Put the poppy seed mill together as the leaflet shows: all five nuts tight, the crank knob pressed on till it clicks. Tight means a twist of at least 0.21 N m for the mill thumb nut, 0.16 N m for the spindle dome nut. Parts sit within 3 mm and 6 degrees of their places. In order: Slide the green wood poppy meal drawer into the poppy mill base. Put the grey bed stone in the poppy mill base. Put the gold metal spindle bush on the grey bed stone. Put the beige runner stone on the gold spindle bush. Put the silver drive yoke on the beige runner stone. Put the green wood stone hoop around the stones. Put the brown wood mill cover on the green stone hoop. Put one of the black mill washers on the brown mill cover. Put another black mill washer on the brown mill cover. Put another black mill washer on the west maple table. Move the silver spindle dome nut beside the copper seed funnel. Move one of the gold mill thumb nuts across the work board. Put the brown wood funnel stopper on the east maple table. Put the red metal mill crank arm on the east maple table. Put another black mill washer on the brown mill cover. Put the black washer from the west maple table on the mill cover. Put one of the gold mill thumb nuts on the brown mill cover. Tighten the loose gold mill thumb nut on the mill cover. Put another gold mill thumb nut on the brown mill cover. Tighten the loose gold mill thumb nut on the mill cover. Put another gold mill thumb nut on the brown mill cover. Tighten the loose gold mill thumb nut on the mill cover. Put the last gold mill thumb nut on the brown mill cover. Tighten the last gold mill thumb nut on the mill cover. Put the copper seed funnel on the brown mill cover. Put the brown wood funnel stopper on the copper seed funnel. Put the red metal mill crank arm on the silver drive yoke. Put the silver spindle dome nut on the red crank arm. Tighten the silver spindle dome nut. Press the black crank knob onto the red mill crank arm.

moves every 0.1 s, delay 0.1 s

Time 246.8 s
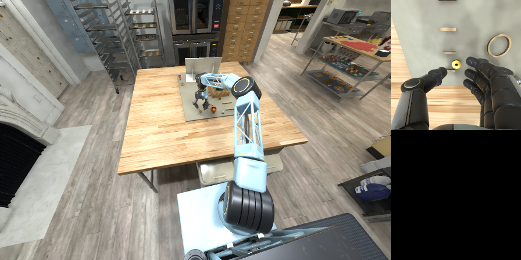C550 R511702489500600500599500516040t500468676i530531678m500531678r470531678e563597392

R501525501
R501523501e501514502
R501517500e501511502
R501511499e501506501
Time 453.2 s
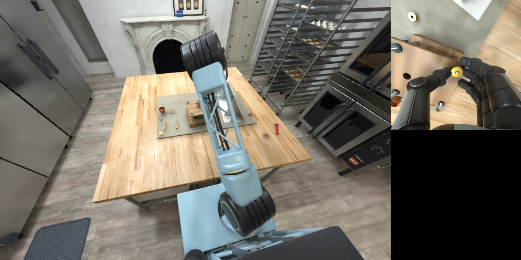C550 R527676450500600500555500416024t500478675i530516677m500525680r470517677e506543357

R500500498500485500500t500499500i500502500m500501500r500502500
R500500498500478500500t500497500i500504500m500504500r500504500
R500500497500467500500t500494501i500508501r500507501
R501499496500457500500t500493500i500508501m500502499r500507501
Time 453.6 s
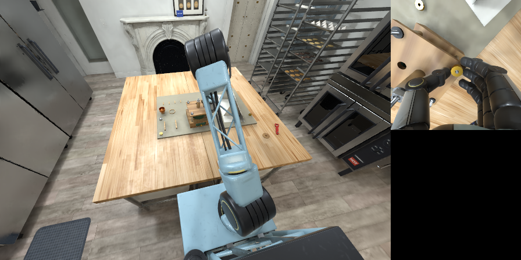C550 R527676450500600500575500434029t500476675i530519676m500527679r470520677e508542357

R501499495500452500500t500496500i500506501m500499499r500506501
R501500496500451500500t500498500
R502500498500451500500
R503500500500451500500e527495502
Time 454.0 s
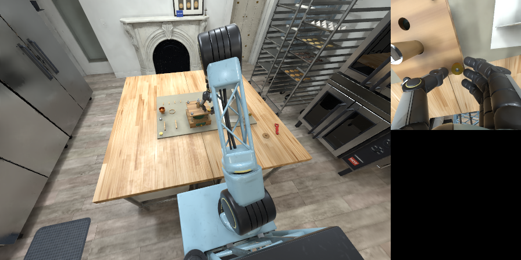C550 R527676448500600500600500499034t500471675i530526678m500528678r470526678e517538357

R504499501500451500500
R504499502500451501500
R503500502500451501500
R504500502500452500500
